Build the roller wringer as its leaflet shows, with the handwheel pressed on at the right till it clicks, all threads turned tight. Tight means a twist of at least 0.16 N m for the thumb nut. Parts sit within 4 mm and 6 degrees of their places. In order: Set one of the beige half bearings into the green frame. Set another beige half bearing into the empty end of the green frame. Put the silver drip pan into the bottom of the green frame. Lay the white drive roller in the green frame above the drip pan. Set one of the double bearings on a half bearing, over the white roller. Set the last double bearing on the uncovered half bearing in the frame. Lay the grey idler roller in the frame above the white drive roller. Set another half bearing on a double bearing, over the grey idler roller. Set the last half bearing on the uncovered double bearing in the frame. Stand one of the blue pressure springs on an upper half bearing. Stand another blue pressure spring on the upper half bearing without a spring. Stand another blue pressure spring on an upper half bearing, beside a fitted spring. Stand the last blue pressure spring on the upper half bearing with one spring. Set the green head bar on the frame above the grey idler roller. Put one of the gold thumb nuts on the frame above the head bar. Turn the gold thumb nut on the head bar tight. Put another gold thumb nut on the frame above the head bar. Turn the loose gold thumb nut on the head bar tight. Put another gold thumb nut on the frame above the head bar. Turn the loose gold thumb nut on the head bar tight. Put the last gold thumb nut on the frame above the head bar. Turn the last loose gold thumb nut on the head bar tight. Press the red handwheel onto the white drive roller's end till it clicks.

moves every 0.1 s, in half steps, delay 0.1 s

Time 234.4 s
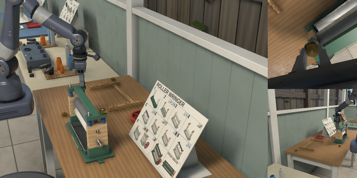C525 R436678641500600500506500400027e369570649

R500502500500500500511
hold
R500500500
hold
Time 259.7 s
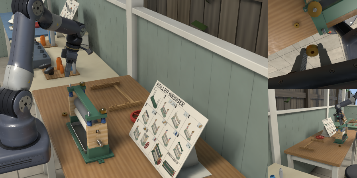C525 R419666640473596494523500403028e402572576

B500484500
B500492500
hold
hold
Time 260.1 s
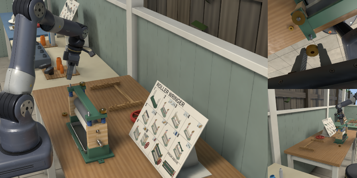C525 R421667635473596494522500403028e404572572

hold
hold
R505512496
R507526497
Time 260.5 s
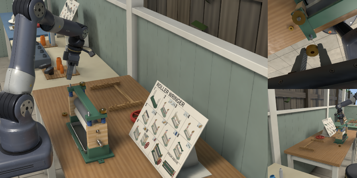C525 R421667635473596493523500403028e404573572

R506528498501500497500
R503522497
R501518497
R501516497
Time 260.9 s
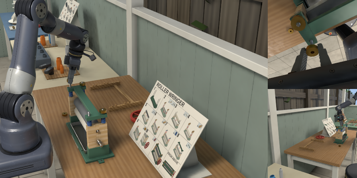C525 R422673635474596494523500403028e405574575

R499514498
R499514496
R501512497
R501510497
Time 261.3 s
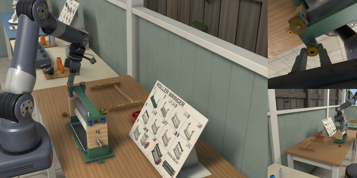C525 R422676635474596494523500403028e406574576

hold
hold
R499502496500500500511
hold
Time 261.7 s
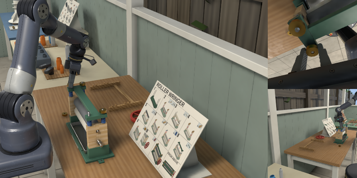C525 R422677635474596494522500403029e406575576

hold
R501498497
R501498497501500497500
R501498497502500489500
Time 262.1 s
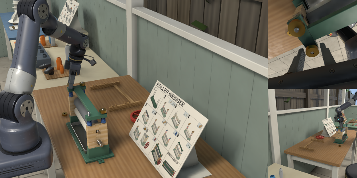C525 R422678635474596494522500403039e406575576

R499498498505500479500
R499496498508500471500
R501496497508500471500
R502496499506500476500
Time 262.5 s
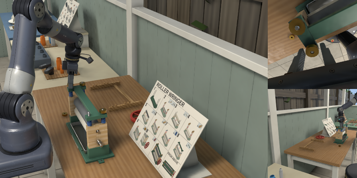C525 R422677635491600498522500403039e400572571

R500496500503500486500
R499498498502500493500
hold
hold
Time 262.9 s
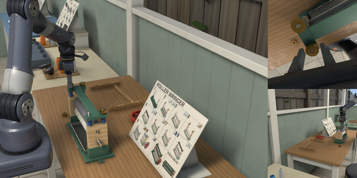C525 R422677635500600500522500403039e399571570

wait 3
R501500497
hold
hold
R501498497
hold
R502498499500500500461
hold
hold
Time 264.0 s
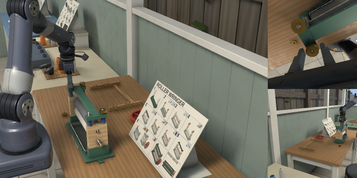C525 R423677635500600500522500403029e399571570

hold
R499500498500508500500
R499500498500546500500
R499500498502588499500
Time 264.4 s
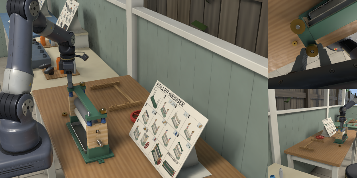C525 R423677635500600500507500400027e399571570

R501500497502608499500
R501500497501612502500
R501500497501612502500
R500500496502610499500
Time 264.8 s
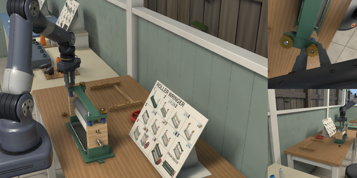C525 R423677635500600500431500428027e399571570

R500500496502610499500
R499500496500612500500
R499500496500610500500
R499500496500612500500
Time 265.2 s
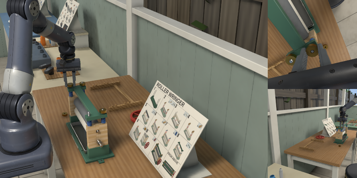C525 R423677635500600500400500504027e399571570

R499500496500612500500
R499500496500610500500
R499500496500610500500
R499500496500610500500
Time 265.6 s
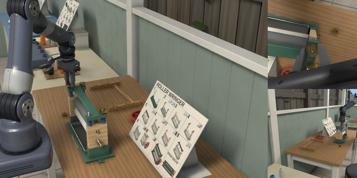C525 R423677635500600500437500578027e399571570

R499500496500612500500
R499500496500612500500
R499500496500610500500
R499500496500612500500
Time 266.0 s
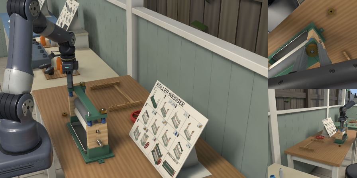C525 R423677635500600500517500598027e399571570

R499500496500610500500
R499500496500612500500
R499500498500612500500
R499500498500612500500
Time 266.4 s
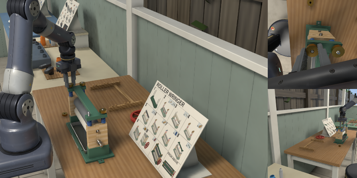C525 R423677635500600500585500552027e399571570

R499502498500612500500
R499502498500604500500
R499502498500564500500
R499500498500522500500
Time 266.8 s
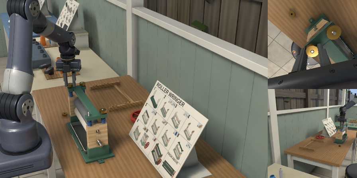C525 R423677635500600500599500485027e399571570

hold
hold
R499500498500500500511
hold
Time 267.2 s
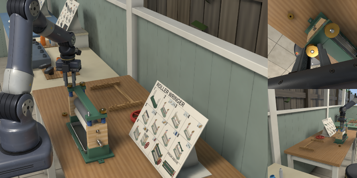C525 R423677635500600500599500483028e399571570

hold
R501500497
R501500497500492500500
R501498497500452500500
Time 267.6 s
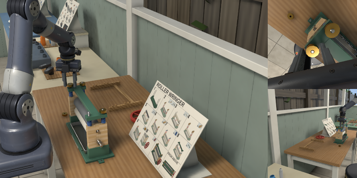C525 R423678635500600500599500486038e399571571

R499498498500410500500
R499498498500394500500
R501498497500390500500
R501498497500390500500
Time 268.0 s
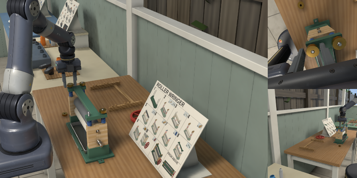C525 R423678635500600499582500557038e399571571

R501500497501390502500
R499500498501390502500
R499498498500390500500
R499498498500390500500
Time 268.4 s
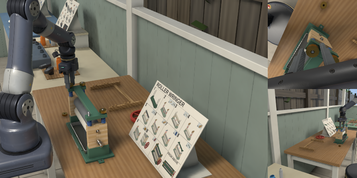C525 R423678635500600500511500599038e399571570

R501498497500390500500
R501500497500388500500
R501500497500388500500
R499498498500390500500
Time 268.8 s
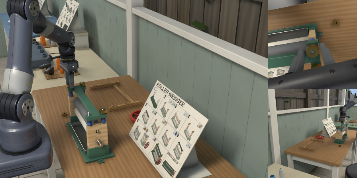C525 R423678635500600500433500574038e399571570

R499498498500390500500
R501498497500390500500
R501500497500388500500
R501500497500390500500
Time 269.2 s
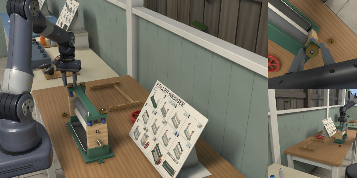C525 R423678635500600500400500499038e399571570

R499498498500390500500
R499498498500390500500
R499498498500388500500
R501500497500388500500
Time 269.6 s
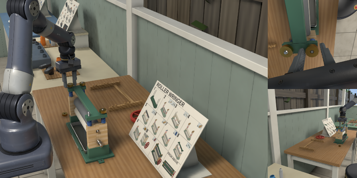C525 R423677635500600500434500425038e399571570

R501498497500388500500
R501498497500390500500
R499498498500390500500
R499500498500390500500
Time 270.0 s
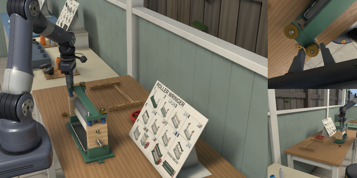C525 R423677635500600500512500401038e399571570

R501500497500396500500
R501498497500436500500
hold
hold
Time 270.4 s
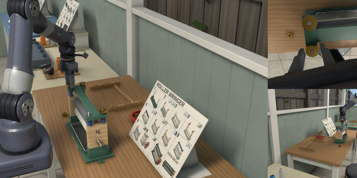C525 R423677635500600499558500419038e399571570

hold
R499500498502500499462
hold
hold
hold
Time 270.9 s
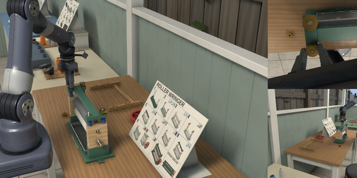C525 R423678635500600500558500419027e399571570

R501498497500526500500
R501498497500570500500
R501498497500602500500
R501498497500610500500
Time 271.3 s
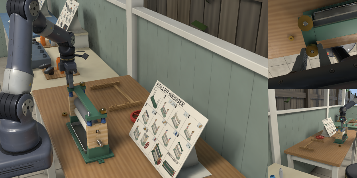C525 R423678635500600500527500404027e399571570

R501498497500610500500
R501498497500610500500
R501498497500612500500
R500498496500612500500
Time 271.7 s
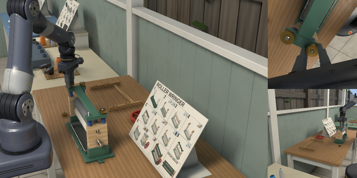C525 R423678635500600500446500416027e399571571

R500498496500610500500
R500498496500610500500
R500498496500612500500
R500500496500612500500
